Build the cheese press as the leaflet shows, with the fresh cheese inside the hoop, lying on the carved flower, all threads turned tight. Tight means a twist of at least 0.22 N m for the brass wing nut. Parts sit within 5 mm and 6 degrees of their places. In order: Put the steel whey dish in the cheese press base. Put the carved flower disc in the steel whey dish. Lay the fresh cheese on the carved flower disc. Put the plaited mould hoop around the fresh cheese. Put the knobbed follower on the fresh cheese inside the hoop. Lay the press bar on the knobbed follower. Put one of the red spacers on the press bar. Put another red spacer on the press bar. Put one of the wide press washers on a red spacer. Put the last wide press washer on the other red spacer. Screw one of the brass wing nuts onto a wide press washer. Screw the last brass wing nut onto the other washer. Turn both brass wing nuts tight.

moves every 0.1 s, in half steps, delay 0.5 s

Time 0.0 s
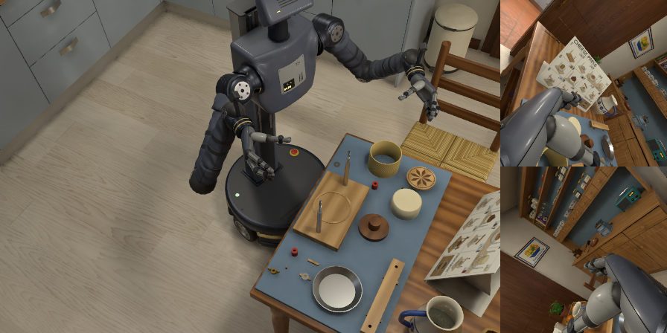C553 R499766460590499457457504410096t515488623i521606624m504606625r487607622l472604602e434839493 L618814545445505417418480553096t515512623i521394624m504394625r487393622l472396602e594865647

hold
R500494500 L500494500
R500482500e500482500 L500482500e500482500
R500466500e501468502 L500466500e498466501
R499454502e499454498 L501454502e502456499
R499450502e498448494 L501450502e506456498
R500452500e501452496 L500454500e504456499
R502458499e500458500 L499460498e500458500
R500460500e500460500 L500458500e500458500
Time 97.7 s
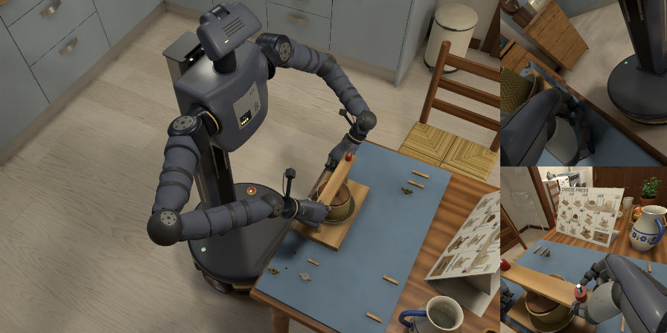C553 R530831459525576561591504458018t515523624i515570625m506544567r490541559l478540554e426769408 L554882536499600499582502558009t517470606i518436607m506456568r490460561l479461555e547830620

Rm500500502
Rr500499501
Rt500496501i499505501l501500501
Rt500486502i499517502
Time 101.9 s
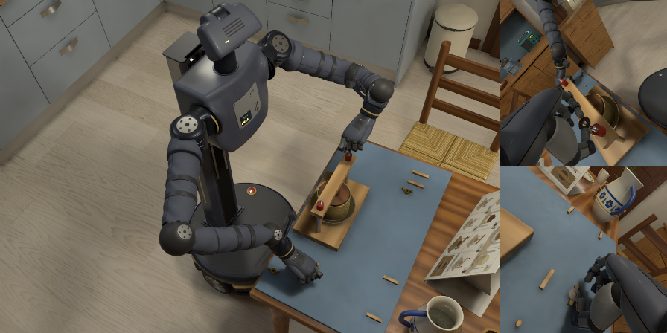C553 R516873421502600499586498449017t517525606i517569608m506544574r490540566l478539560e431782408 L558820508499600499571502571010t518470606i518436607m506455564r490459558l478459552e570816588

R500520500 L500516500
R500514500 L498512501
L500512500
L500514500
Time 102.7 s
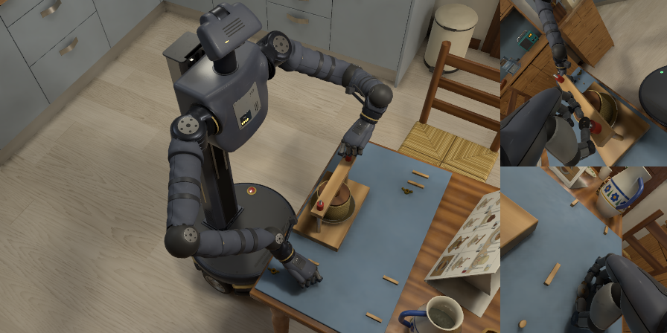C553 R517880422502600499586498449017t517525606i517569607m506544574r490540566l478539560e434786408 L558827507500600498571502571010t518470606i518436607m506455564r490459558l478459552e568819590

L500500500
hold
Rt501504501i500496501 Lt500498499i500503499r500499500
Rt501509501i501492501 Lt500499500i500501500
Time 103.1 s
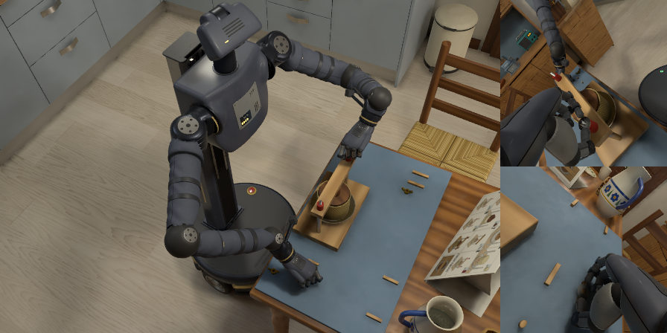C553 R517880422502600499586498449016t517525606i517569607m506544574r490540566l478539560e434787408 L558831507500600498571502571010t518470606i518436607m506455564r490459558l478459552e567820591

Rt500503499i500498499m500500499r500500499l501500499 Lt500501500i500499500r500501500
Rt501503498i501497498m500500497r500500497l501500497 Lt500503501i500498500r500501500
Rt501502498 Lt500504500i500496500
Rm500500497r500500497l500500497 Lm500501504r500500502l500500502
Rt500503500m500500497r500500497 Lt499502500i499498500m500501507l500501503
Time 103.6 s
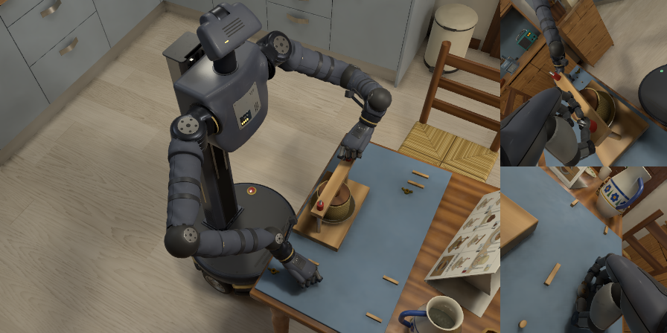C553 R517880422502600499586498449016t517525606i517568607m506544574r490540566l478539560e434786408 L558831508500600498571502571010t518470606i518436607m506455564r490458558l478459552e567820591

Rm500500497r500500497l500500498 Lm500501507r500501505
Rm500500497r500500497l500501498 Lm500500505l501502503
Ri500496500m500500497l501501498 Lm500500503r500500504l501501503
Lr500500502l501501503
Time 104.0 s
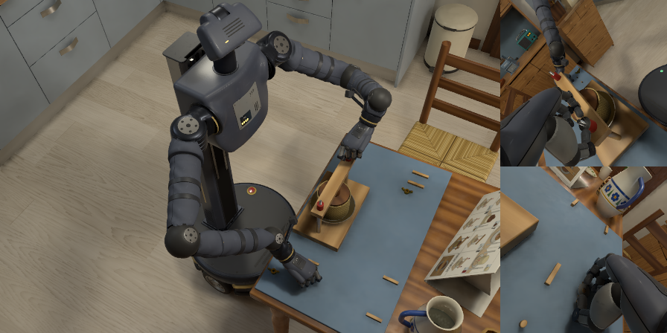C553 R517881422501600499586498449010t518530605i518564607m506544572r490540564l479539557e434787408 L558831507500600498571502571014t518473606i518433607m506455565r490459558l478459552e567820591

Ri500496499m500500497r500501498l500501498 Lm500500501r500500502l500500502
Lr499500502l500500502
L499498498
R498494499t501503499m500501500r499502499 L499484498r500500501
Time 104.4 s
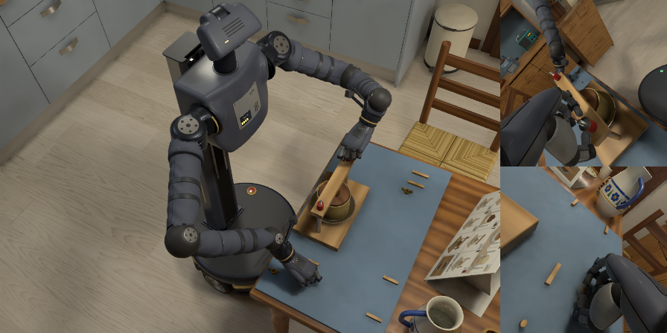C553 R517881422501600499586498449009t517530605i518565607m506544568r490540560l479540554e434787408 L558831508500600498571502571016t517475606i517432607m506457573r491460563l479461556e567820591

R498484499e499482498 L502468499
R500476500i500497499e495480497 L500466500
R501474502t500502499i501498499m500500501r500500501l500500501 L500472500
R500484500i500498499m500499502r500499502l500499502 L500482500
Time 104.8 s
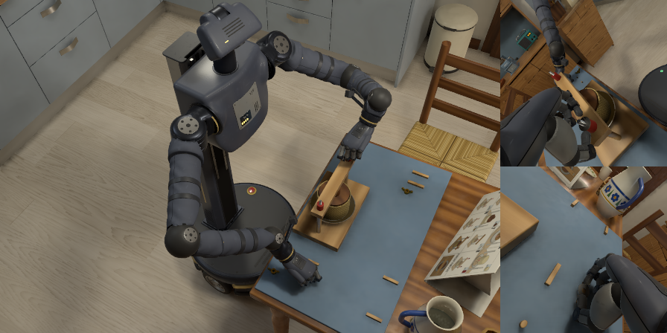C553 R517880422502600499586498449009t517530606i518564607m506544564r490541558l479541552e434787408 L558831508500600498571502571016t517475606i517432607m506457574r490460566l479461559e567820591

Rm500499502r500499502
Rm500500502 L500500500
hold
Li500500501
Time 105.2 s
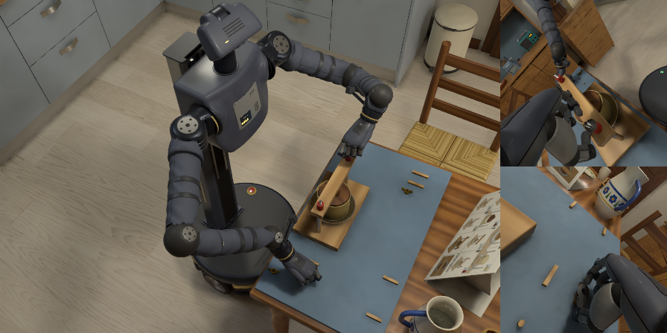C553 R516877422501600499586498449010t518530606i518564608m506545565r490542557l478541552e433783408 L558825507500600498571502571016t517475606i517432607m506457574r490460566l479461559e569817589

Lt501502504i500496506m500500504
Lt501512513i500485515m499498521
Lt500525517i502472516m499477542
Lt498532511i506471508m500445543
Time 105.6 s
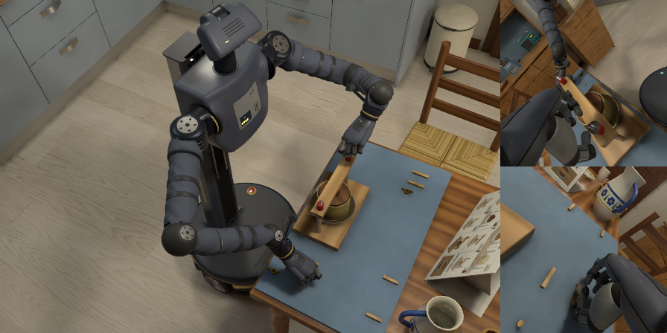C553 R516875421501600499586498448009t518530606i518564607m506544567r490541559l478540554e433783408 L558823507500600498571502571016t517475606i517431607m506457574r490460566l479461559e569817589

Lt499523503i505484501m501447526
Lt498511499i504495500m501463507
Lt499505499i502497500m501484500
Li501497500
hold
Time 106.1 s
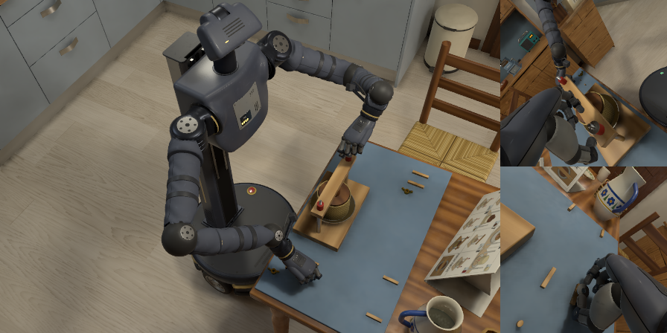C553 R516875422501600499586498449009t518530606i518564607m506544567r490541559l478540554e433783408 L558823507500600498571502571053t517494623i518407625m505445610r490460566l479461559e569817589

hold
hold
hold
hold
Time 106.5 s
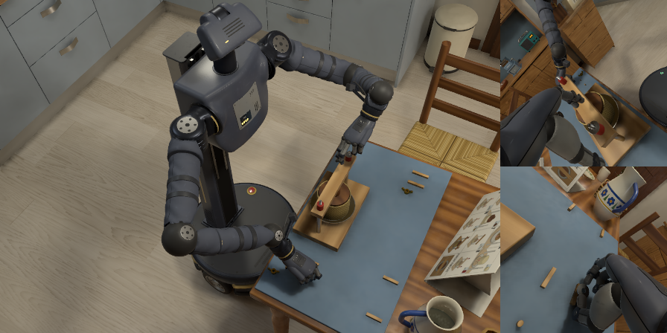C553 R516875422501600499586498449009t518530606i518564607m506544567r490541559l478540554e433783408 L558823507500600498571502571096t515511623i523395625m506395625r490460566l479461559e569817589

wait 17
R501488502500498500500 L516500497500496500500t500488501i500507500m500508500
R502474506500494500500 L533502492500490500500t500483501i500512500m500512500
R504456513500486500500 L551518489500484500500t500485501i501512500m500512500
R507442523500476500500e475476499 L563534487501480502500t500487500i501511500m500512500
R512430532500468500500 L568546490502478501500t500487500i500513500m500512500
R515424537500466500500 L568552490502478499500t500487500i500512500m500512500
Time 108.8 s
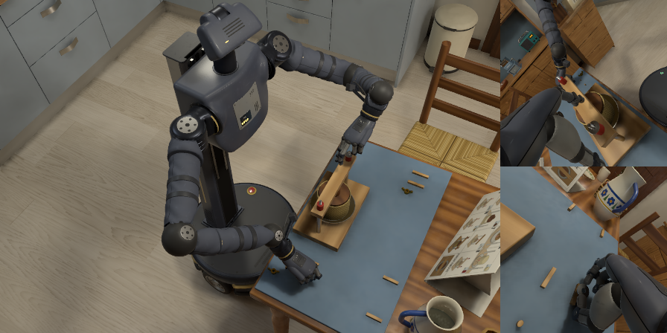C553 R516875422501600499586498449009t518530606i518564607m506544568r490541559l478540554e432783408 L559823507500600498570502571096t515512623i523396625m507394625r490460566l479461559e570817589

R518424540501466502500 L567556493499478498500t500489500i500512500m500512500
R521426542501464502500 L563558496499480498500t500492500i500510500m500512500
R521428544500464500500e507466502 L562558498500482500500t500498500i500505500m500505500
R522428546502464499500e507472502 L560560499502482499500t500498500i500503500m500505500
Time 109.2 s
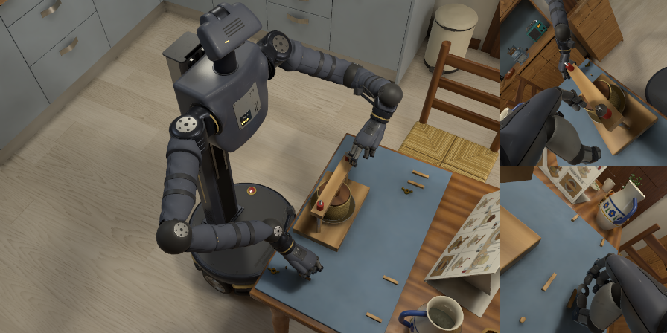C553 R518864425501600499592498461009t518530606i518564607m506544568r490541559l478540554e428777407 L571829505499600498560502580065t515491624i524413625m506411625r490460566l479461559e569817589

R523430548502464499500e516466504 L560562499501484498500i500502500m500502500r500500499
R523430548500464500500 L560562499499486498500t500494499i500504499m500504499r500500497l500500498
R523432548501464502500 L560560499499486498500t500498500i500501500m500501500r499500500l500500501
R521434550501466502500 L560558499501486498500t499500500i500499500r500500501l500500501
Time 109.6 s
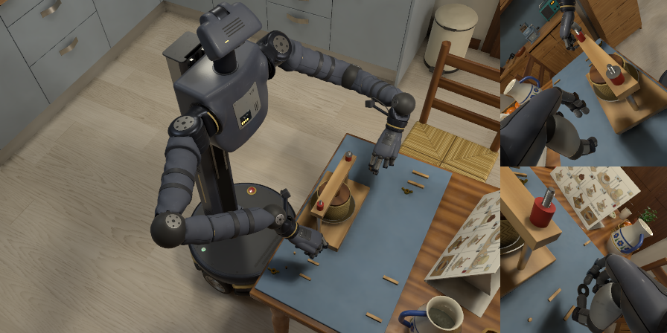C553 R522848434501600499599499487009t518530606i518564607m506544568r490541559l478540554e429768408 L586841503499600499547501588036t515478624i524428625m506426625r490460566l479461559e568819590

R519440555502466499500 L558556497501488498500t500502500
R515450556502468499500 L553552495499492498500
R507474546500478500500 L534542496499494498500
R503498532500488500500t499501499r500500501l501500501 L518532497
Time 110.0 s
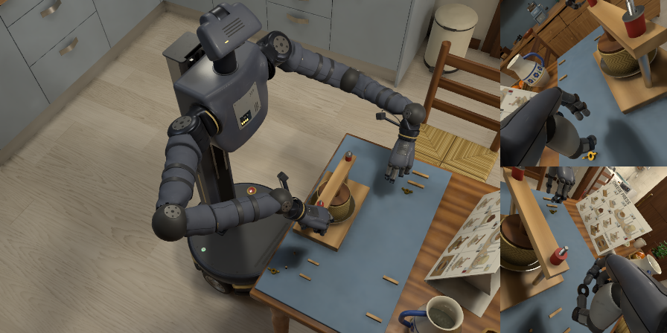C553 R527832445502600499599498515009t518530606i518564607m506544568r490541559l478540554e433760409 L599855503499600500536501593030t515475624i524431625m506430625r490460564l479461558e567822587

R501506516 L506520498
L499506498500500500500
R500500500502500499500
hold
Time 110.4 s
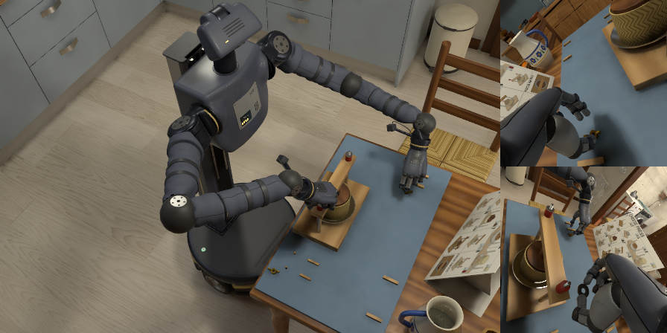C553 R531820457502600500592499539009t518530606i518564607m506544568r490541559l478540554e439756410 L611867502499600500529500596032t515477624i524430625m506430625r490460566l479461560e567821580

L501498502
hold
hold
R496512499498500501500e500496500 L499516498
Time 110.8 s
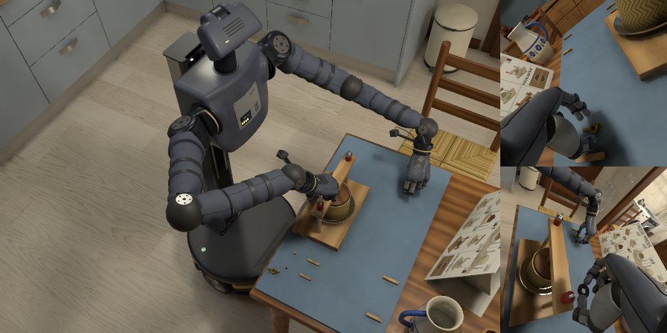C553 R531820460501600500591499542009t517530606i518564608m506544568r490541560l479540555e441756410 L613871502500600500528500596032t515477624i524430625m506430625r490460566l479461560e567822579

R494524500498500499500 L501530498
R496526499 L500532500
R498522501 L500524500499500498500
R498516501 L499514498
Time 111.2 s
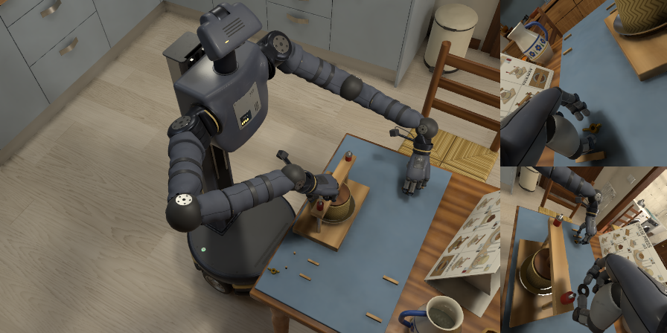C553 R531820460501600501591498542009t517530606i518564608m506544568r490541560l479540555e441756410 L613871502500600500528500596032t515477624i524430625m506430625r490460566l479461560e567822579

R498512501
R500512500
R500516500
R500518500
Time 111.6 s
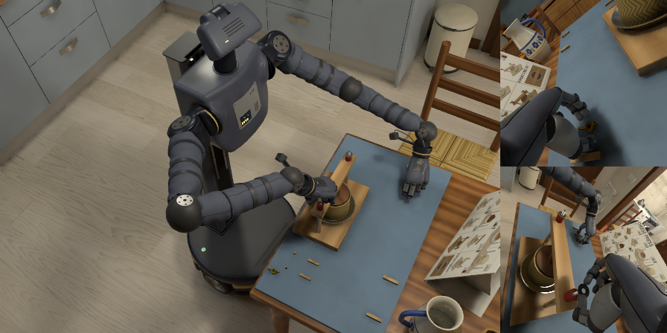C553 R530825460502600500591498542009t517530606i518564608m506544568r490541560l479540555e441757410 L613876502500600500528500596032t515477624i524430625m506430625r490460566l479461560e566823577

R500516500
R500510500
hold
hold
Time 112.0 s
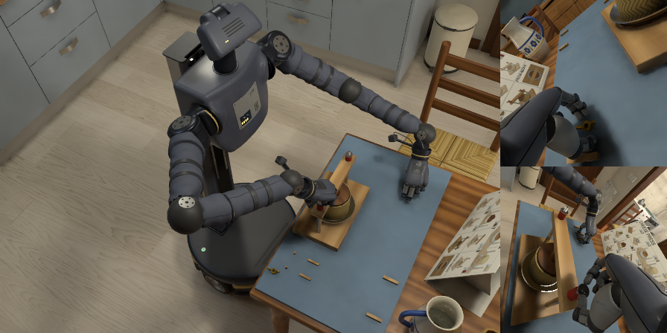C553 R530828460502600500591498542009t517530606i518564608m506544568r490541560l479540555e442759410 L613878502500600500528500596032t515477624i524430625m506430625r490460566l479461560e565823577

Lt500496500i500503500m500504500
Ri500499500 Li500504500m500505500
Rt500499500i500501500 Lt500496500i500504500m500505500
Rt500497500i500502500 Lt500497500i500504500m500505500
